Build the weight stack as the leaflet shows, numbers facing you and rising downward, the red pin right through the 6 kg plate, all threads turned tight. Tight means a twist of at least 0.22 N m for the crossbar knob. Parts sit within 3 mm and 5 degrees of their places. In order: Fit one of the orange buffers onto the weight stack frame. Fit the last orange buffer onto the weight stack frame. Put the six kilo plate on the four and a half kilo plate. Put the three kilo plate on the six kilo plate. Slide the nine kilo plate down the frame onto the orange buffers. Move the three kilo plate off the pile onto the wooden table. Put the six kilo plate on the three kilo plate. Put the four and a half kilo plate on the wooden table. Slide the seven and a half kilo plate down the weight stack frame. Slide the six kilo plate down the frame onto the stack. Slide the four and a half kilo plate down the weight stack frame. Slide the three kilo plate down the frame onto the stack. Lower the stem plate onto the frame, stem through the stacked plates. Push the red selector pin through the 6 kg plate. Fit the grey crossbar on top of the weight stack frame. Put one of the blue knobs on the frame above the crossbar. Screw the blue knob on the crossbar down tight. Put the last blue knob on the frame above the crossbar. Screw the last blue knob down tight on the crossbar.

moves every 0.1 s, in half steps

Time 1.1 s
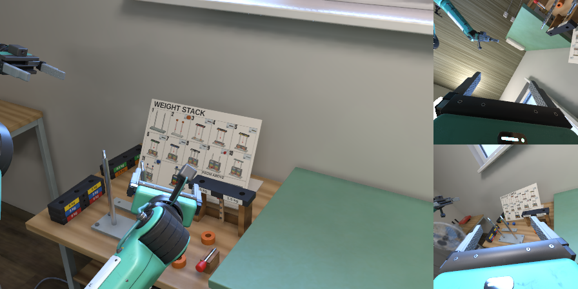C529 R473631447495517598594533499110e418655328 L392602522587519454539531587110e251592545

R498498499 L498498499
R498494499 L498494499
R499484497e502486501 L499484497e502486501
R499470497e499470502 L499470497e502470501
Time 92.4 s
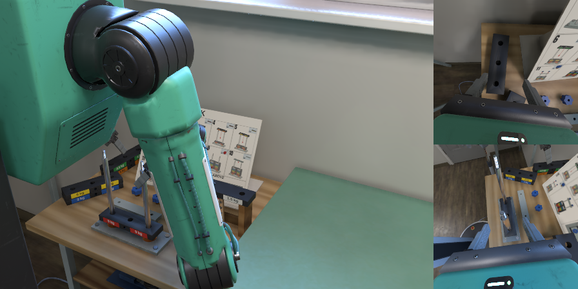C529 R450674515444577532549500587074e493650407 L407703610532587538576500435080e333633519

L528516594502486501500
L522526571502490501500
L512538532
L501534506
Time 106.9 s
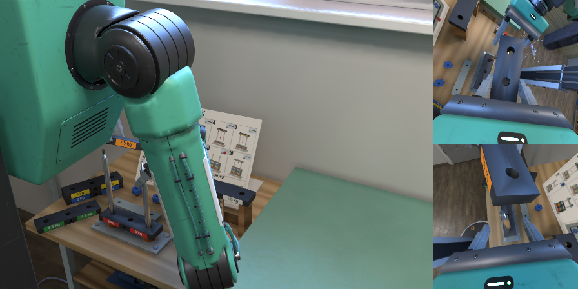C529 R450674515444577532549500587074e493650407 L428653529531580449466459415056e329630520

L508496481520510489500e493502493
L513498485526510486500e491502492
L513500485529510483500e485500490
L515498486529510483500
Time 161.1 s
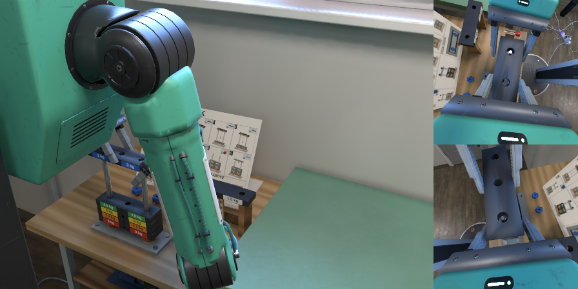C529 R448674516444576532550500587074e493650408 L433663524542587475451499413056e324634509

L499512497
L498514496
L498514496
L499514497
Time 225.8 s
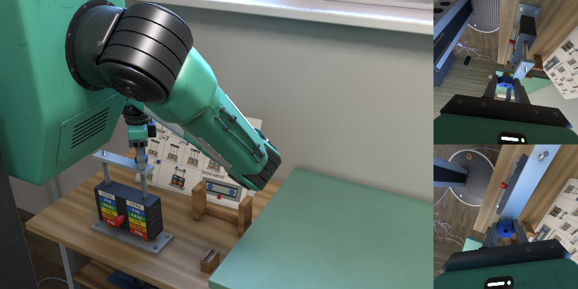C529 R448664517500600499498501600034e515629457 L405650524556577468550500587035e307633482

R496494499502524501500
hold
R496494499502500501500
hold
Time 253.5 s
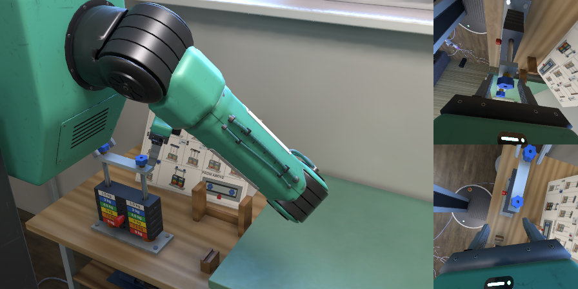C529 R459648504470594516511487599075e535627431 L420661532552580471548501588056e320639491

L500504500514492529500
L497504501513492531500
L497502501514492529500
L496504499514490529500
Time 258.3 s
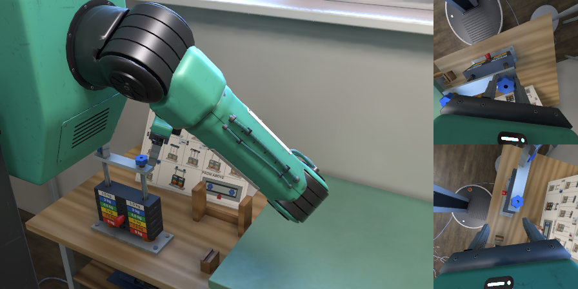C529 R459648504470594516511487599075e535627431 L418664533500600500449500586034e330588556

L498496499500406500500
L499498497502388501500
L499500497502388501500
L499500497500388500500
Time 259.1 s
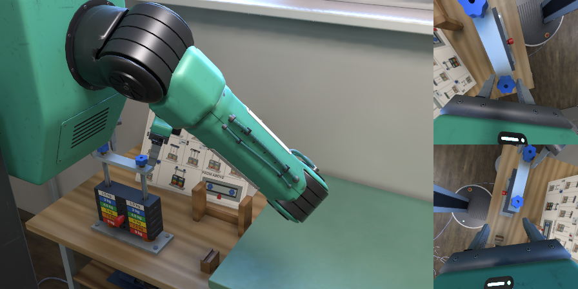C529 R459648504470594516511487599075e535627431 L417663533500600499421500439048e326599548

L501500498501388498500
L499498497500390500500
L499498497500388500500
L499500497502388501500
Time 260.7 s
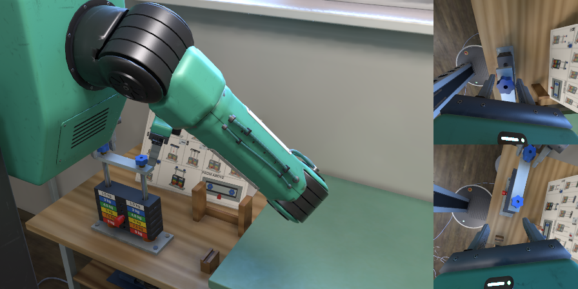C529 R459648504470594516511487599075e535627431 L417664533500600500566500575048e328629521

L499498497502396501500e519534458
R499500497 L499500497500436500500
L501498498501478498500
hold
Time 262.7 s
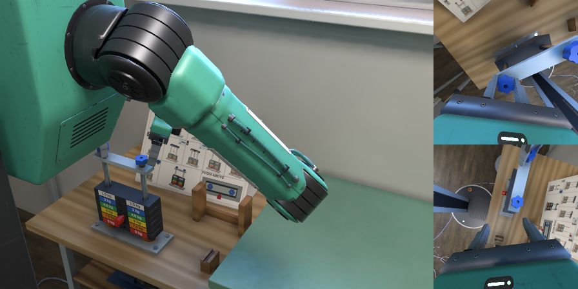C529 R459648504470594516511487599075e535627431 L417664533501600500529500404034e325608541

L503498499500612500500
L503498499500612500500
L503498499499614502500
L503498499499614502500
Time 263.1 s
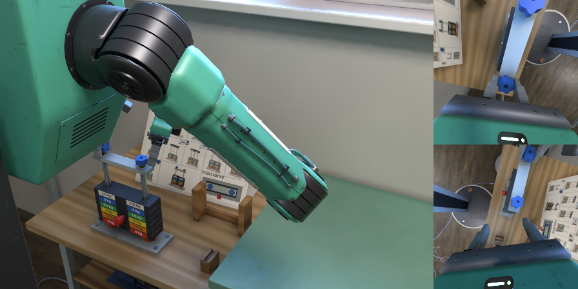C529 R459648504470594516511487599075e535627431 L417664533500600500448500414034e325602546

L503498499499612502500
L501498498499612502500
L501498498499612502500
L501498498499612502500e515468525
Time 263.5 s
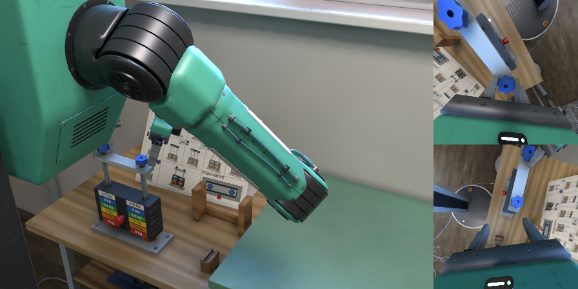C529 R459648504470594516511487599075e535627431 L417664533500600499402500481034e327596551

L501498498499612502500
L501496498500612500500
L499496497502612501500
L499496497502610501500
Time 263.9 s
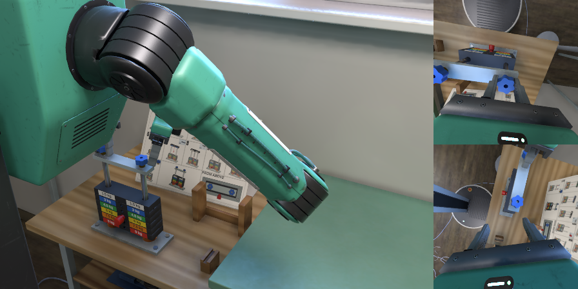C529 R459648504470594516511487599075e535627431 L418664533500600500420500559034e329589555

L499496497500604500500
L499496497502568501500
L498496499502524501500
hold
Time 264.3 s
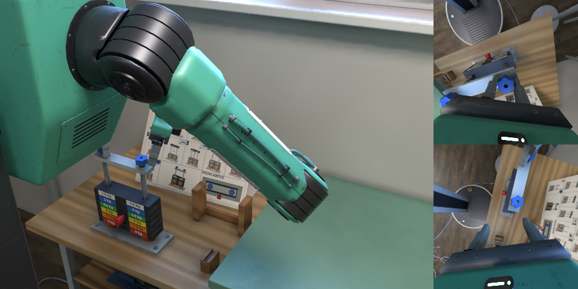C529 R459648504470594516511487599075e535627431 L418664533500600500449500586034e331586557

hold
L498496499502454501514
L498496499502406501500
L499498497500388500500
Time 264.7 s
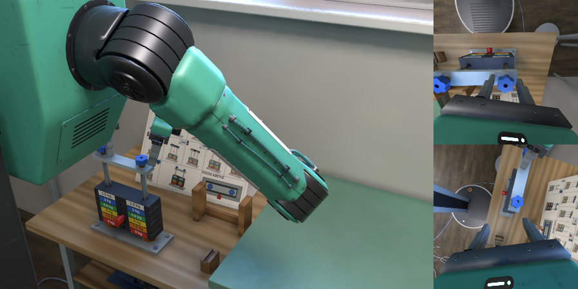C529 R459648504470594516511487599075e535627431 L417663533500600500424500565048e330588555

L499500497500388500500e493524485
L499500497502388501500
L501498498503388499500
L501498496501388498500
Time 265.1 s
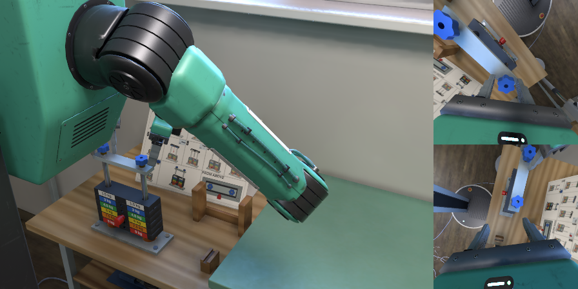C529 R459648504470594516511487599075e535627431 L418663533500600500403500477048e328594552

L499498497500390500500
L499500497500388500500
L501500498500388500500
L499498497500388500500e497526483
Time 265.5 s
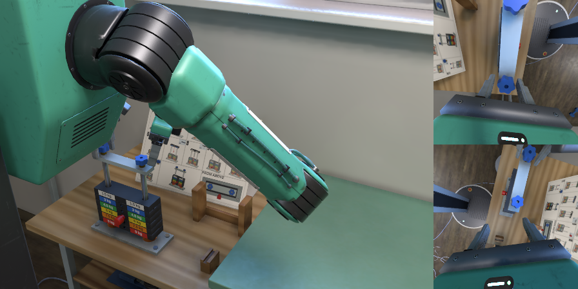C529 R459648504470594516511487599075e535627431 L418664533500600499452499412048e326601547

L499498497502388501500
L501498498502390501500
L499498497500388500500
L499500497501388498500
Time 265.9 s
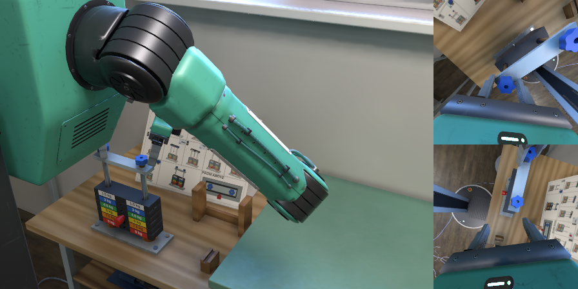C529 R459648504470594516511487599075e535627431 L417663533500600499532499405048e325607543

L499500497503388499500
L499498497502388501500
L499498497500388500500e504530473
L501500498500388500500
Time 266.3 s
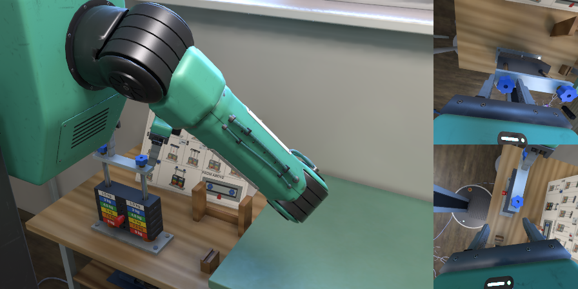C529 R459648504470594516511487599075e535627431 L418663533500600500592500461048e325614536

L500498500503388499500
L499498497503388499500
L498498496500388500500
L499500497500388500500
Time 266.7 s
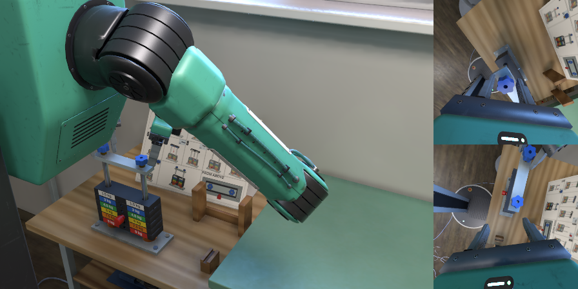C529 R459648504470594516511487599075e535627431 L417663533500600500595500533048e326623528

L499500497502390501500e515540457
L499498497503390499500
L501498498503396499500
L499500497500434500500
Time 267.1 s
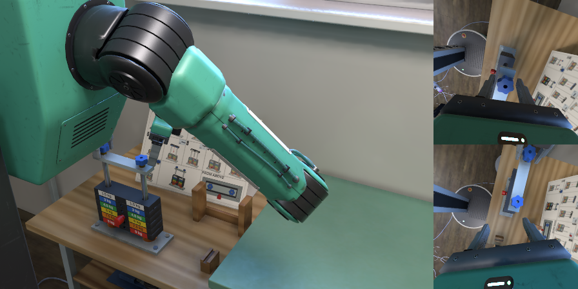C529 R459648504470594516511487599075e535627431 L418664533500600500535500594048e329632517

L499498497500476500500
hold
hold
L501500498500548500460
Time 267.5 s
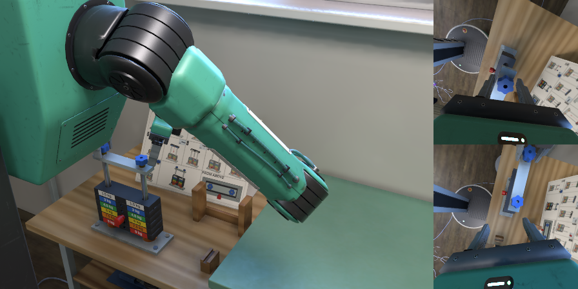C529 R459648504470594516511487599075e535627431 L418664533500600500535500594045e330634515

L499498497500594500460e483458556
L498498499500610500466
L500498500500612500500
L500498500500612500500
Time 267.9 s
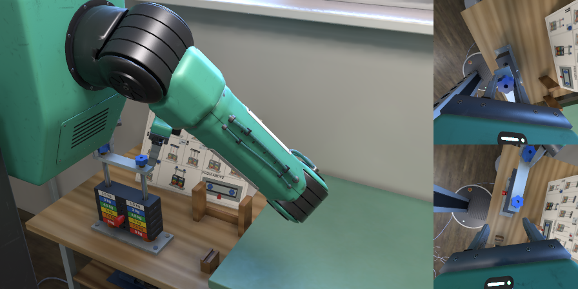C529 R459648504470594516511487599075e535627431 L418664533500600500592500539034e326625526

L500498500500612500500
L500498500500614500500
L500498500500614500500e497454544
L500498500500614500500
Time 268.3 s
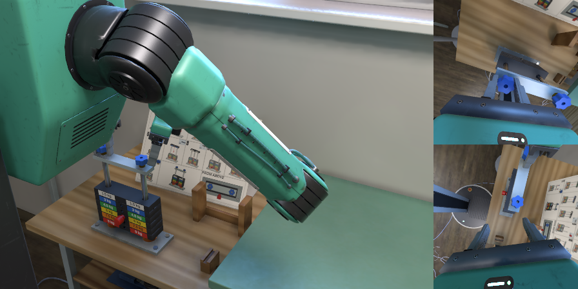C529 R459648504470594516511487599075e535627431 L417664533500600500590500457034e325616535

L500498500500612500500
L500498500500612500500
L500496500499614502500
L502496501499612502500
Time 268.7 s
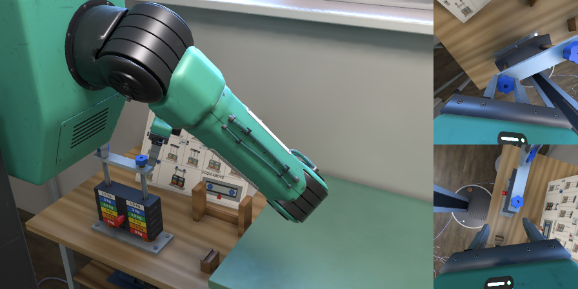C529 R459648504470594516511487599075e535627431 L417664533500600500529500404034e325608541

L503496499500612500500
L503496499500614500500
L501496498499612502500
L501496498499612502500e510464528
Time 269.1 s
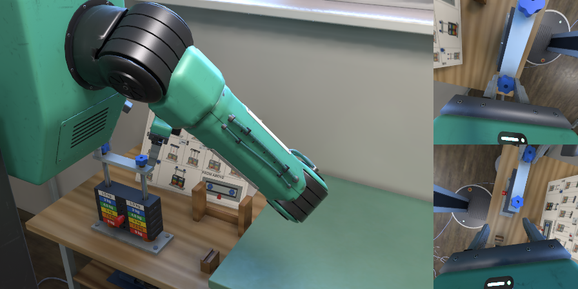C529 R459648504470594516511487599075e535627431 L417664533501600500449500414034e325602546

L501496498499612502500
L501496498499612502500
L501496498499612502500
L501496498501612503500
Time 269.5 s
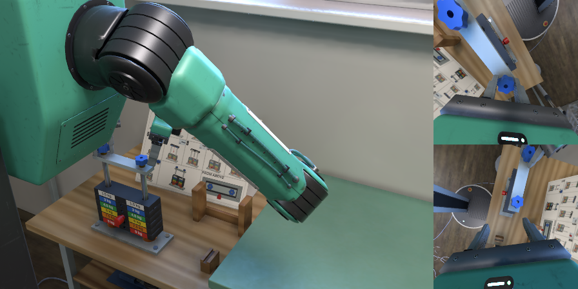C529 R459648504470594516511487599075e535627431 L417664533501600499402501480034e327595551

L501496498501612503500
L501496498501612503500
L501496498501612503500
L501496498501612503500
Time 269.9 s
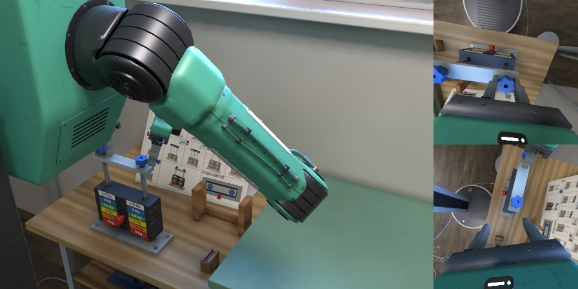C529 R459648504470594516511487599075e535627431 L417664533500600499420501560034e329589555

L500496500502604501500
L500496500502564501500
L500496500502524501500
L500496500502504501500
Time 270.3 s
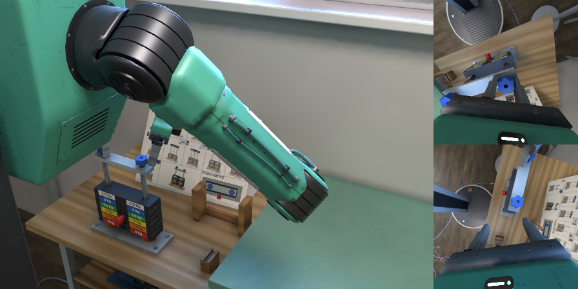C529 R459648504470594516511487599075e535627431 L417664533500600499449501586034e330586557

hold
L500496500502492501514
L500496500502452501500e501504498
L498496499502410501500
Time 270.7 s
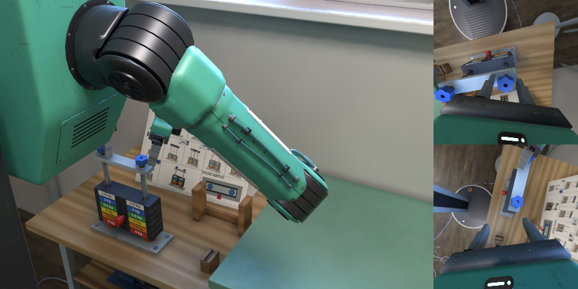C529 R459648504470594516511487599075e535627431 L418664533500600500431500572048e330586556

L498498496502390501500
L499498494500388500500
L499498497500388500500
L499500497500388500500
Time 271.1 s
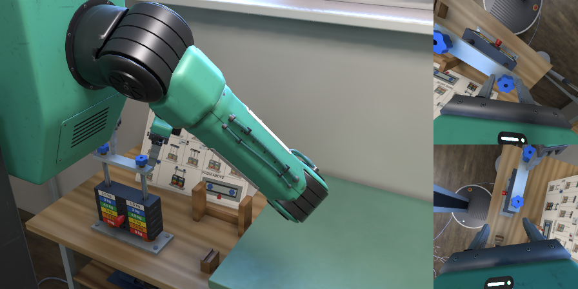C529 R459648504470594516511487599075e535627431 L417663533500600499400500498048e328592553

L499500497502388501500
L501498498502388501500
L501498498503390499500
L499498497501388498500e495526482
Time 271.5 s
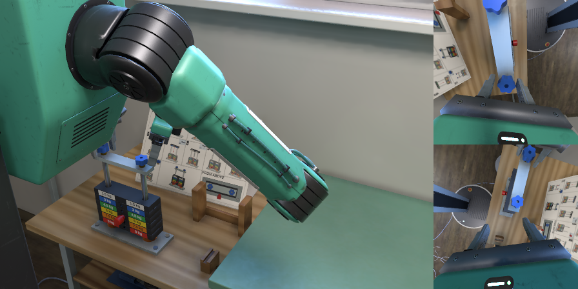C529 R459648504470594516511487599075e535627431 L418664533500600500434500425048e326599549

L499498497500388500500
L500498500500386500500
L499500497500388500500
L499500497502388501500
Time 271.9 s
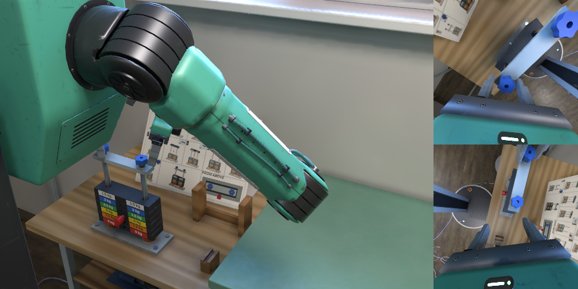C529 R459648504470594516511487599075e535627431 L417664533500600499502499400048e325605544

L499498497502390501500
L499498497501388498500
L499500497501388498500e498530474
L499500497502388501500
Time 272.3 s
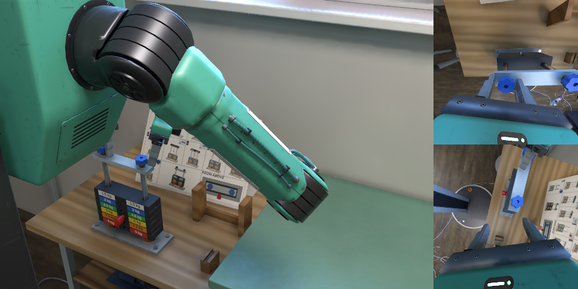C529 R459648504470594516511487599075e535627431 L417664533500600500582500442048e324612538

L501498498500388500500
L499498497501388498500
L499498497502390501500
L501500496502388501500e512540462
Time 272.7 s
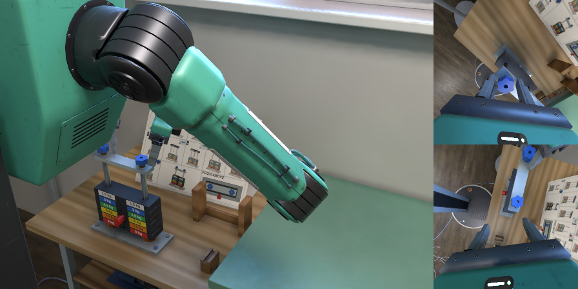C529 R459648504470594516511487599075e535627431 L417663533500600500598500522048e325620531

L499500497500388500500
L498498499501388498500
L499498497503388499500
L501498496502396501500e521542451
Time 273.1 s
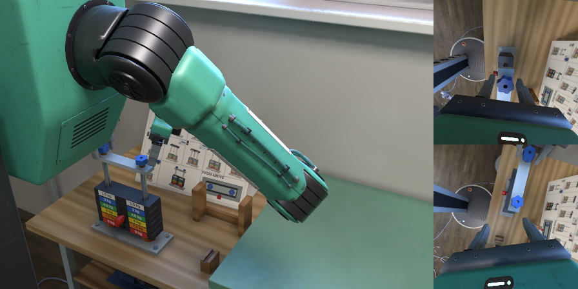C529 R459648504470594516511487599075e535627431 L417663533500600500550500587048e328630520

L499500497502434501500
hold
L501498498500498500500
L499498497
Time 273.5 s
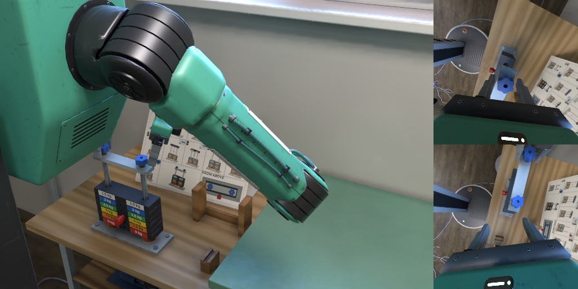C529 R459648504470594516511487599075e535627431 L418664533500600500532500595048e330633516

L499498497500508500460
L499498497500546500460
L501498498500588500460
L500498500500608500490e484452559
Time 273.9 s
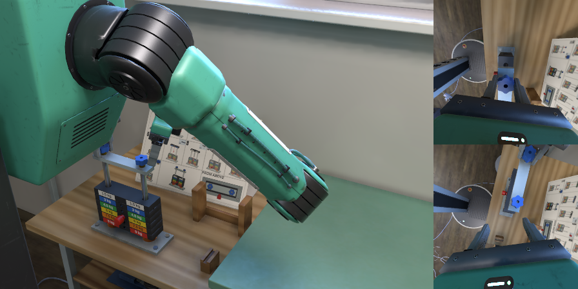C529 R459648504470594516511487599075e535627431 L418664533500600500569500573034e328629521

L500498500500612500490
L500498500500612500490
L500498500500612500500
L500498500500612500500
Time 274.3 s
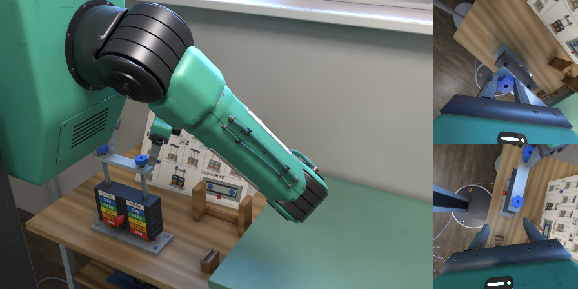C529 R459648504470594516511487599075e535627431 L417664533500600501600500498034e325620531

L500498500500614500500
L500498500499614502500
L500498500499612502500
L500498500500612500500e505460535
